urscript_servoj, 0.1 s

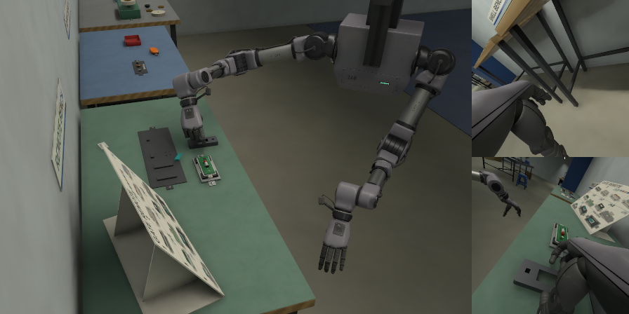R joints 10 70 91 96 -74 -27, 460 -531 819, -13 15 -98, 86 51 -3, 33, tips 15 13 111, 24 80 112, 5 43 74, -11 40 66, -27 37 59. L joints 27 -14 65 163 55 -172, 623 26 596, 0 0 -100, -100 -1 0, 96, tips 15 12 123, 26 -105 124, 5 -106 125, -16 -106 122, -40 -102 103. Torso joints 277. Base. Camera 1644 136 1673, -75 -33 -57, -41 91 0
servoj([0.1761, 1.2288, 1.5923, 1.6800, -1.2939, -0.4649]) # right
rq_move(167) # right
set_thumb([0.015, 0.013, 0.111]) # right
set_index([0.024, 0.080, 0.112]) # right
set_middle([0.005, 0.043, 0.074]) # right
set_ring([-0.011, 0.040, 0.066]) # right
set_little([-0.027, 0.037, 0.059]) # right
servoj([0.4658, -0.2409, 1.1288, 2.8473, 0.9644, -3.0102]) # left
rq_move(0) # left
set_thumb([0.015, 0.012, 0.123]) # left
set_index([0.026, -0.105, 0.124]) # left
set_middle([0.005, -0.106, 0.125]) # left
set_ring([-0.016, -0.106, 0.122]) # left
set_little([-0.040, -0.102, 0.103]) # left
set_torso([0.277])
set_base([0.000, 0.000, 0.0000])

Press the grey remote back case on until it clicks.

servoj([0.1720, 1.2226, 1.5902, 1.6745, -1.2901, -0.4691]) # right
set_thumb([0.015, 0.014, 0.110]) # right
set_middle([0.005, 0.044, 0.074]) # right
set_ring([-0.012, 0.040, 0.065]) # right
set_little([-0.027, 0.038, 0.059]) # right
